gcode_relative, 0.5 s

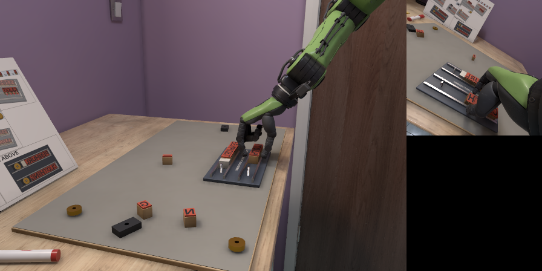R 291 -435 44, 8 6 -99, 62 -79 0, 18, tips 16 23 124, 15 70 126, 7 43 69, -10 42 60. Base. Camera 838 127 320, -55 -78 -29, -82 57 0

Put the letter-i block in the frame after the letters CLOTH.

G91 G1 X14.7 Y-6.1 Z25.6 A-3.6 B0.2 C0.9 S18.4
M100 (middle) 0.3 -0.3 1.5
M100 (ring) 0.0 -1.8 5.1
